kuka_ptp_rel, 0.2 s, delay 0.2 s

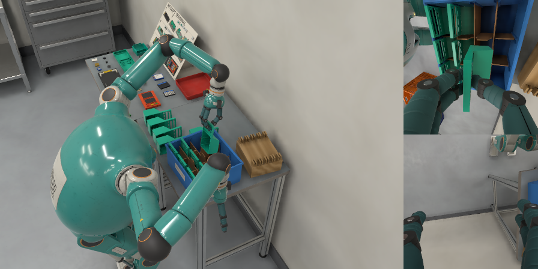R joints 106 124 -54 129 124 -100 -53, 299 -381 1042, -1 0 -100, 0 100 0, 126, tips 0 -75 146, 12 74 147, -12 74 147. L joints 139 55 -90 95 135 -83 -106, 428 24 1038, -25 -20 -95, 96 10 -27, 0, tips 0 7 145, 12 -6 146, -12 -6 146. Torso joints 394. Base. Camera -25 -1134 2201, 24 67 -70, 94 -34 0

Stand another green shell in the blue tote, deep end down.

R: PTP_REL {A1 0.03, A2 0.04, A3 0.04, A4 0.06, A5 0.04, A6 -0.01, A7 0.04}
L: PTP_REL {A1 -1.03, A2 0.38, A3 -0.17, A4 0.59, A5 -0.88, A6 0.67, A7 -0.32}
L: GRIP(0.5)
